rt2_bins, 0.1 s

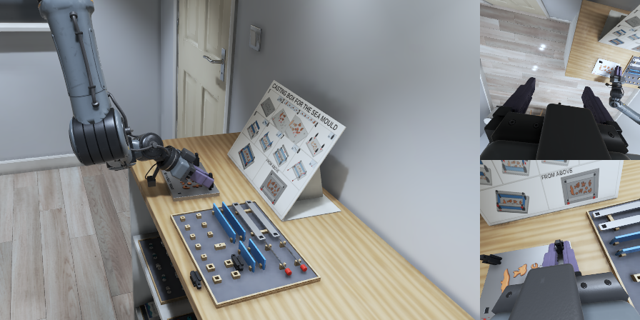R 398 -115 47, 82 -5 -58, -6 -100 0, 16. L 440 374 554, 0 0 -100, 0 -100 0, 94. Base. Camera -6 -1152 665, 39 81 -44, 91 -40 8

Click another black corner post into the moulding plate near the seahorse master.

0 128 128 127 128 128 128 255 128 128 128 128 128 128 0 128 128 128
